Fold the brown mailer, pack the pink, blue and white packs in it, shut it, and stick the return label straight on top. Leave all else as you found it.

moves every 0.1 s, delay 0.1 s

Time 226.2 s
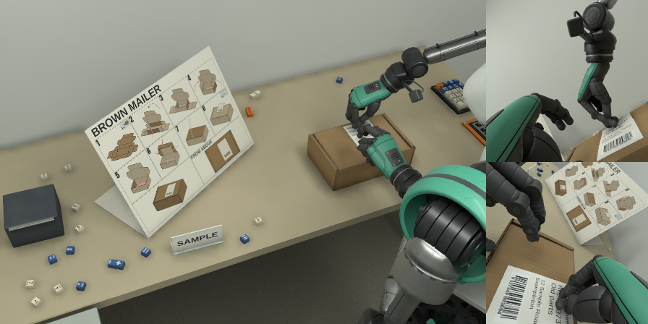C545 R573752539494600500401494492000t514557619i521540620m505541618r490543556l478542551e679677544 L568740509458557571529582451058t515491624i524419626m506418625r490460566l479461559e560755388

L442492505500491500500t500499500
L442492505500491500500t500499500
L442492506500491500500
Rt506524484i498492495m499495497r500500499l500501499 L443492506500491500500
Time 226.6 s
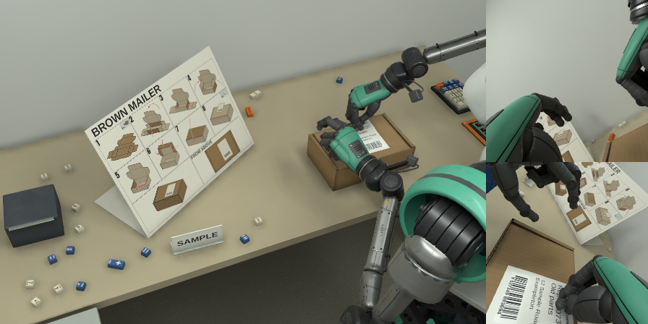C545 R573752539494600500401494492000t514557619i521540620m505541618r490543556l478542551e679677544 L544737511450557565535582455060t515491624i524416625m506416625r490460566l479461559e553752389

Rt504517490i499496497m500499499r499501498l500501498 L457494504500493500500e487495506
Rt502510496i501499499m499503501 L479497503e492497504
Rt506523484i499491494m499496497 Le498499502
Rt507526481i498489494m499493496l500500501
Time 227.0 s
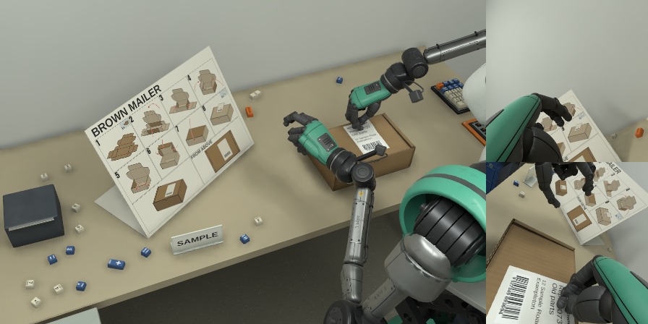C545 R574752539493600500401493492000t514559618i521541619m505543618r489544554l478543549e680678544 L530735511445557561539582458060t515491624i524416625m506416625r490460566l479461559e549751391

Rt506524482i497491496r500500501 L500501501
Ri498490496m499493497
R504515502l501499501 L500501502
Ri497490497m499492497 L500503503
